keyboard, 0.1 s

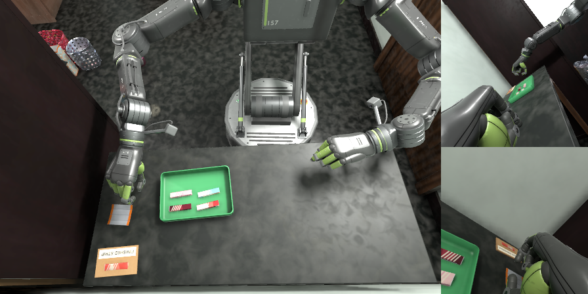R -286 674 200, -9 88 -47, -15 -48 -87, 11, tips 18 29 106, 17 65 108, 6 43 74, -10 40 66, -22 39 59. L 202 687 296, -58 80 -12, 79 60 16, 0, tips 21 -44 80, 18 -47 124, 6 -43 74, -10 -40 67, -22 -39 60. Base. Camera 1512, -8 89 45, 100 9 0

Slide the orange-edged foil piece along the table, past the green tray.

R> a15 r1 s1 k2 e1
